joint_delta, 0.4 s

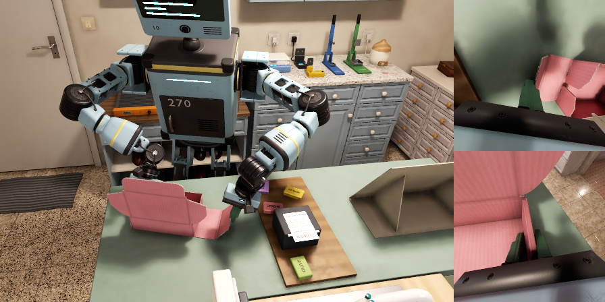R joints 111 19 -122 108 42 -76 103, 525 -111 28, 65 -17 -74, -3 -98 20, 23. L joints 113 42 -115 89 108 -57 37, 530 217 46, 2 -28 -96, -4 -96 27, 0. Torso joints 477. Base. Camera 1316 278 870, -81 -9 -57, -12 99 2

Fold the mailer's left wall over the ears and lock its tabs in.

R490492489492480492515499 L509529508543476545529516 T499
